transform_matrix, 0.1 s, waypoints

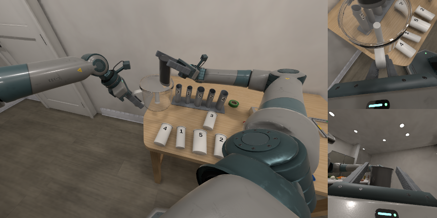R 516 -393 356, 21 84 50, 97 -25 1, 100. L 549 -263 155, -11 -49 -87, -97 24 -1, 22. Camera 119 -57 552, 56 -47 -68, -64 -77 0
right matrix: -0.138 0.968 0.209 0.516 -0.482 -0.250 0.840 -0.393 0.865 0.015 0.501 0.356; gripper: 0.100
left matrix: -0.212 -0.971 -0.112 0.549 -0.841 0.240 -0.486 -0.263 0.498 -0.008 -0.867 0.155; gripper: 0.022

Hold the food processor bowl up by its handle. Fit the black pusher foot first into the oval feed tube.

right matrix: -0.125 0.969 0.211 0.499 -0.489 -0.245 0.837 -0.444 0.863 0.002 0.504 0.386
left matrix: -0.117 -0.991 -0.066 0.546 -0.848 0.135 -0.512 -0.274 0.516 -0.004 -0.856 0.145; gripper: 0.000
